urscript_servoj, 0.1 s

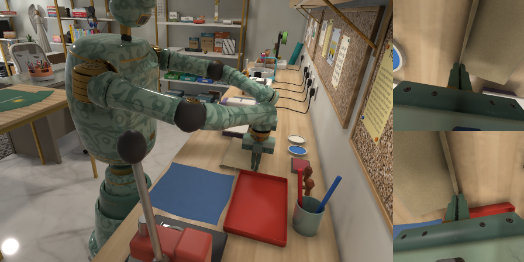R joints 87 10 -93 58 -126 97 115, 586 -76 873, -1 0 -100, 99 -11 -1, 3. L joints 89 12 -95 53 116 -95 -27, 609 116 876, -1 0 -100, -99 12 1, 2. Torso joints 312. Base. Camera 523 -892 1393, -18 88 -44, 98 21 2
servoj([1.5254, 0.1772, -1.6151, 1.0085, -2.2014, 1.6998, 2.0040]) # right
rq_move(247) # right
servoj([1.5559, 0.2167, -1.6589, 0.9217, 2.0256, -1.6562, -0.4751]) # left
rq_move(250) # left
set_torso([0.312])
set_base([0.000, 0.000, 0.0000])

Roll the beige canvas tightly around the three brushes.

servoj([1.5143, 0.1569, -1.6169, 0.9608, -2.2038, 1.6812, 1.9863]) # right
rq_move(243) # right
servoj([1.5396, 0.1919, -1.6530, 0.8637, 2.0082, -1.6426, -0.5120]) # left
rq_move(255) # left
